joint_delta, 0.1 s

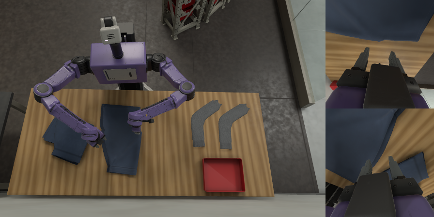R joints 118 36 65 95 -42 -92 33, 534 -143 941, 5 4 -100, 72 -69 1, 51. L joints 108 36 83 106 -40 -109 5, 460 95 955, 0 0 -100, -99 15 0, 59. Torso joints 670. Base. Camera 792 180 2274, -32 6 -94, 7 100 4

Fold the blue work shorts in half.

R509533523574509466442500 B500500500
